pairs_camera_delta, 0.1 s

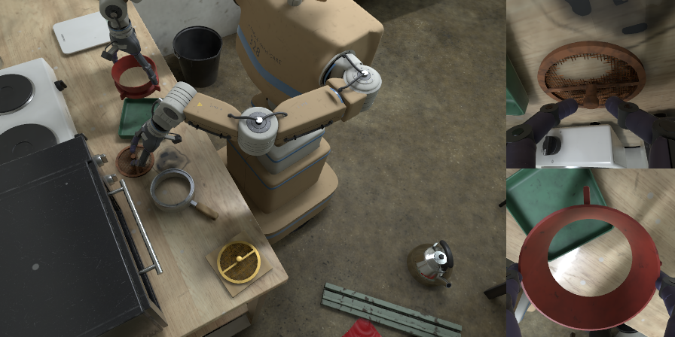R -357 -293 1166, -5 50 87, -87 -45 21, 124, tips 0 -74 146, 0 67 146. L -351 -39 1146, -61 47 64, 21 87 -44, 27, tips 0 23 146, 0 -21 146. Base. Camera 1823, 5 -50 -87

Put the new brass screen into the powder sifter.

R: position x=+0 y=-1 z=+0 rotation rx=+0.0 ry=+0.0 rz=+0.0 grip=-15 thumb thumb_x=+0 thumb_y=+36 thumb_z=+7 index index_x=+0 index_y=-51 index_z=-1 | L: position x=+13 y=-10 z=-37 rotation rx=-0.1 ry=+0.7 rz=+1.0 grip=+9 thumb thumb_x=+0 thumb_y=+4 thumb_z=+0 index index_x=+0 index_y=-6 index_z=+0 | base forward=+0 left=+0 turn_left=+0.0
